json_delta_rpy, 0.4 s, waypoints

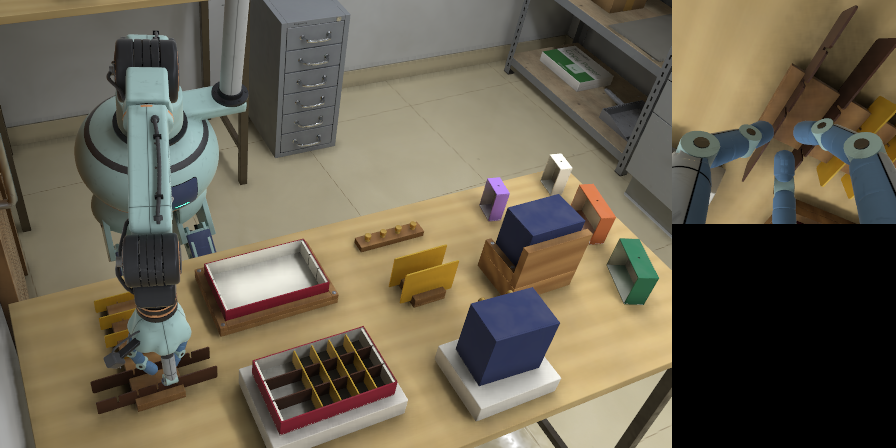R 605 -171 66, 1 0 -100, -100 2 -1, 20, tips 0 -19 146, 15 9 146, -15 9 146. Camera 1320 -321 1067, -63 38 -68, 44 89 10

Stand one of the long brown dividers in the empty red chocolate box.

{"arm": {"position": {"x": 3.3, "y": 1.7, "z": -29.7}, "rotation": {"roll": 0.0, "pitch": 0.0, "yaw": -0.5}, "thumb": {"thumb_x": 0.0, "thumb_y": -0.1, "thumb_z": 0.0}, "index": {"index_x": 0.3, "index_y": 0.3, "index_z": 0.1}, "middle": {"middle_x": -0.3, "middle_y": 0.3, "middle_z": 0.1}}}
